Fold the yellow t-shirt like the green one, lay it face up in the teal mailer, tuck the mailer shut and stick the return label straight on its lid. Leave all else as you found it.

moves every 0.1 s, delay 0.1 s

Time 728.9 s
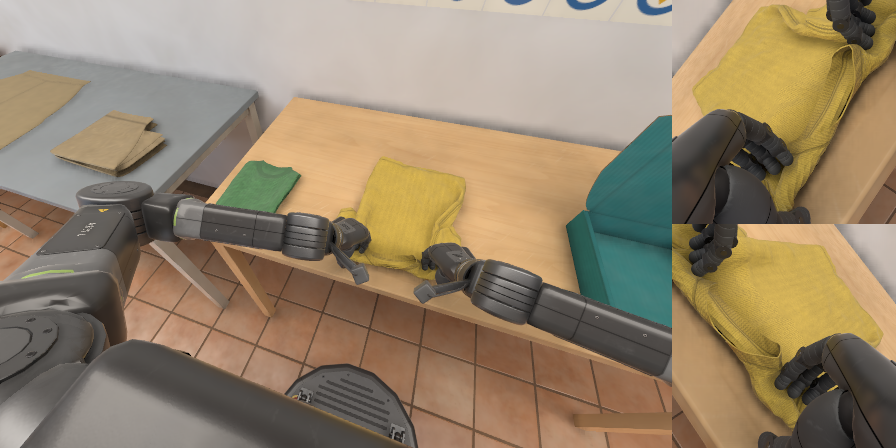C553 R551633308500600502491498600041t515519624i521574626m504574626r487574621l472577609e622581243 L508634322500600502432502427040t515481624i521426626m504426626r487425622l472424609e412580313 E518551

R498499494495501501500 L498499495496499501500
R497499492496501502500 L497499493496499502500
R497498491496501502500 L497499491496499502500
R497499490496500501500 L497498489496499501500
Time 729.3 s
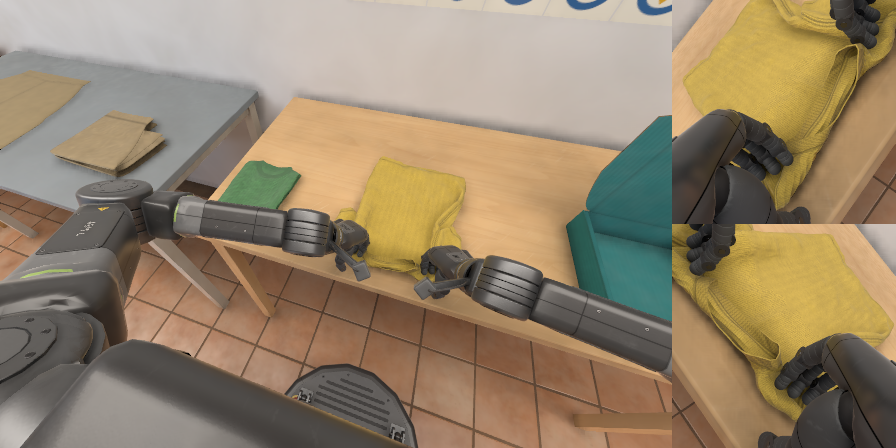C553 R550633305498600495492505600041t515519625i521574626m504574626r487574621l472577609e622580243 L507633320498600496433495426040t515481624i521426626m504426626r487425622l472424609e412580313 E518551

R497498490496500501500 L496498489496499501500
R496498490496500501500 L496498490496500501500
R497498491497501501500 L497498492497500501500
R498499494 L499499495
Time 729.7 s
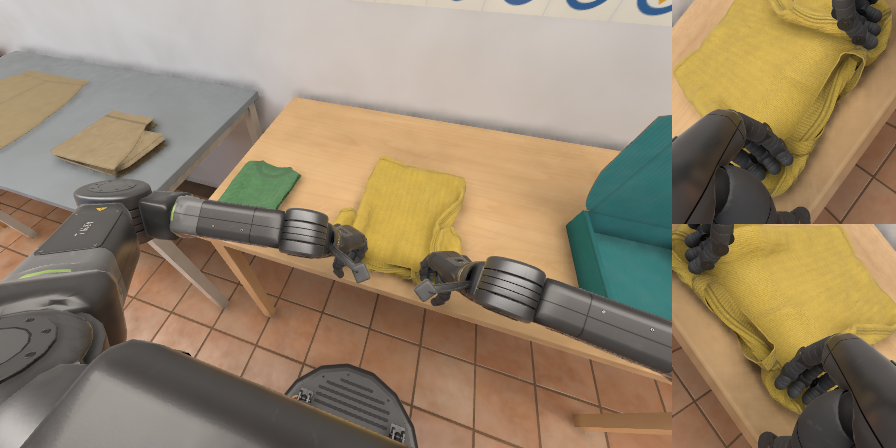C553 R549633301497599490492510599041t515519624i521574626m504574626r487574621l472577609e622580243 L505633316497599490434491426040t515481624i521426626m504426626r487425622l472424609e412580313 E518551

L500499497
hold
hold
hold
R499500497499500500500 L499500497499500501500
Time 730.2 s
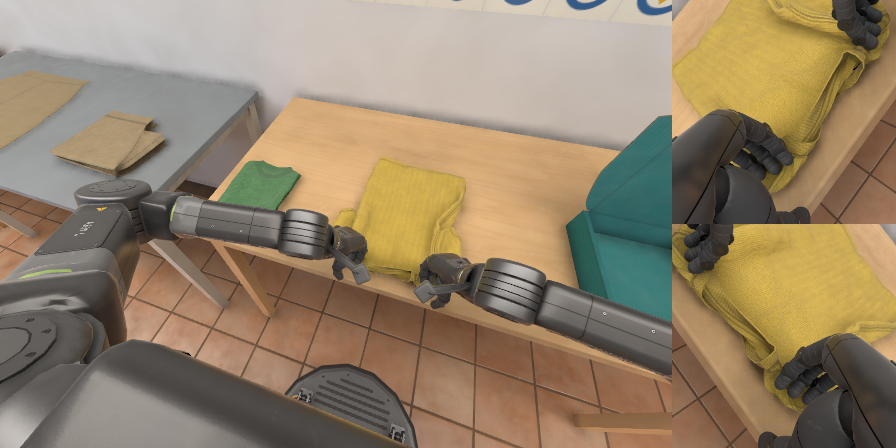C553 R549633300497599490493510599041t515519624i521574626m504575626r487574621l472577609e622580243 L505633315497599490434490426040t515481624i521426626m504426626r487425622l472424609e412580313 E518551

R498500494498500501500 L498500494498499501500
R497500491498501501500 L497500491498499501500
R497500490497501501500 L496500490497499501500
R496500489497501501500 L495500489497499501500
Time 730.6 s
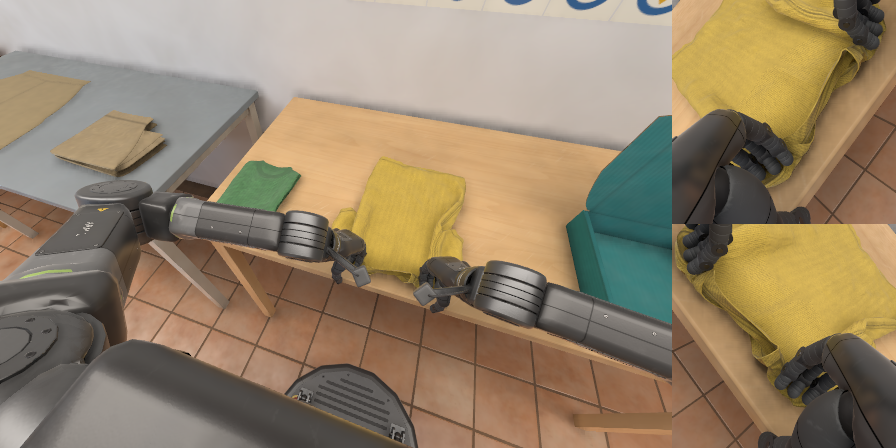C553 R548633297495599487493513599041t515519624i521574626m504575626r487574621l472577609e622581242 L504633312495599487435487425040t515481624i521426626m504426626r487425622l472424609e412580313 E518551

R496500488497501501500 L495500488497499501500
R496500488497501500500 L496500488497499502500e501498501
R497499489497501500500 L497499489497499502500
R497499491497501501500 L498499491497499501500
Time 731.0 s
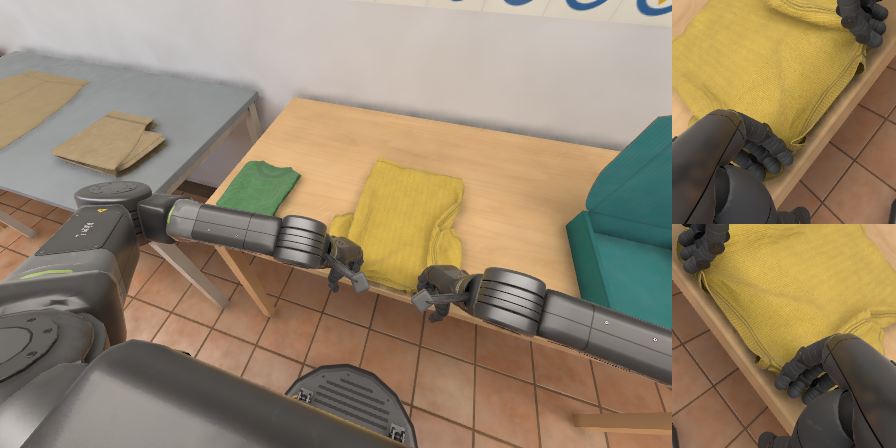C553 R546634292494598483495517598041t515519624i521574626m504575626r487574621l472577609e622581242 L503634307493598483436483425040t515481624i521426626m504425626r487425622l472424609e412580313 E518551

R497499492 L498499492m500501499
L498499495
R499499498499500500500
hold
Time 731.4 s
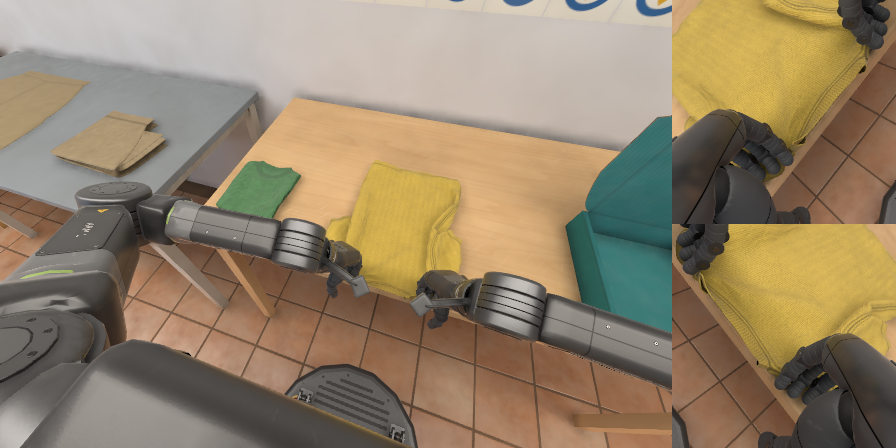C553 R545633290493598480495519598041t515519624i521574626m504575626r487574621l472577609e622582242 L502634305493598481437481425040t515481624i521426626m504426625r487425622l472424609e411581313 E518551

hold
hold
hold
R501492499501499500500i500501500m500501500r500501500l500501500 L499492499t500501500i500499500m500499500r500499500l500499500
R503484498502499499500 L497484498501500500500
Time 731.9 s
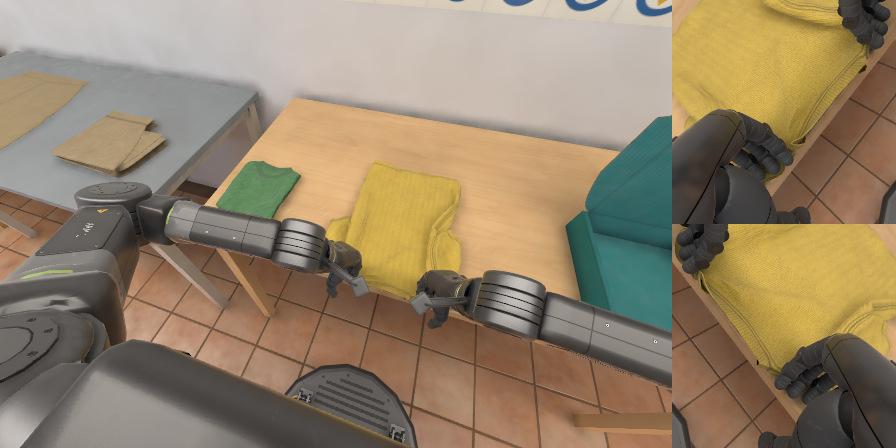C553 R545633290493598480495520598041t515519624i521574626m504575626r487574621l472577609e622581242 L502633305493598481437481425040t515481624i521426626m504426625r487425622l472423609e411580313 E518551

R504478497502499499500 L496478499502501499500
R505477496503499500500e507486498 L495476500502502499500
R508476498503498500500 L494476504502503499500
R512475500503496499500 L492475508503504499500
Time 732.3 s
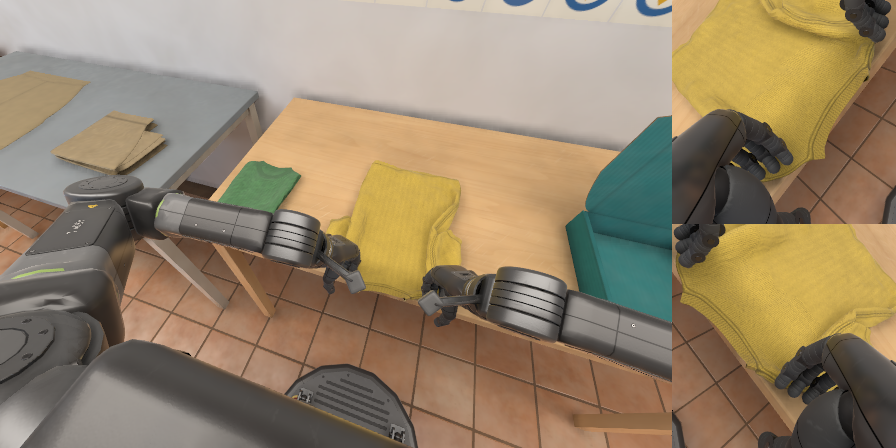C553 R547624289494599484494516599042t515519624i521575626m504575626r487575621l472577609e625576241 L500624305494598483435484426041t515481624i521425626m504425625r487424622l472423609e409576314 E518551

R516474504504495499500 L490474513503505498500
R521475508504494499500 L488475519504505498500
R524477512504494500500 L488477524504505498500
R526479515504494500500 L488480527504506498500
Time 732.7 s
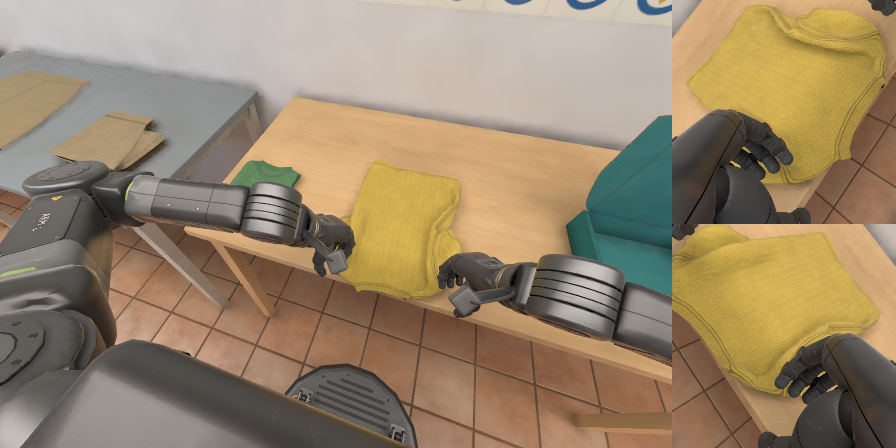C553 R555614292497599489486511598042t515519625i521575626m504575626r487575621l472577609e630568234 L496614312496599489430489430041t515481624i521425626m504425625r487424622l472423609e401568311 E518551

R526484516504494499500 L488484528504507498500
R525488515504493499500 L489488528504507498500e483485489
R524492515504493499500 L490492527503507498500
R524493516504492499500 L491493527503507498500
